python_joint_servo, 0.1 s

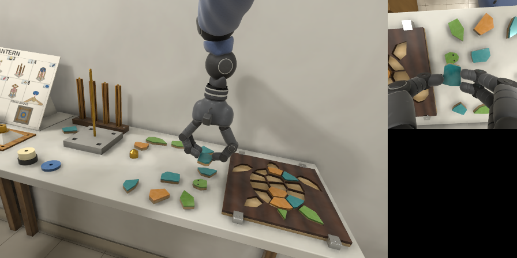R joints 14 111 -32 101 -70 17 31, 464 -834 84, 0 1 -100, 42 91 1, 32, tips 0 -29 159, 15 25 159, -15 27 160. Torso joints 639. Base. Camera -90 -711 409, 91 -13 -39, -9 -99 11
arm.servo_j([0.243, 1.934, -0.557, 1.768, -1.214, 0.290, 0.539])
arm.gripper.move(0.032)
arm.move_thumb(0.000, -0.029, 0.159)
arm.move_index(0.015, 0.025, 0.159)
arm.move_middle(-0.015, 0.027, 0.160)
torso.move(0.639)
base.move(0.000, 0.000, 0.000)

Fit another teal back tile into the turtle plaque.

arm.servo_j([0.274, 1.919, -0.600, 1.664, -1.232, 0.296, 0.762])
arm.gripper.move(0.017)
arm.move_thumb(0.000, -0.027, 0.157)
arm.move_index(0.015, 0.024, 0.159)
arm.move_middle(-0.015, 0.023, 0.159)
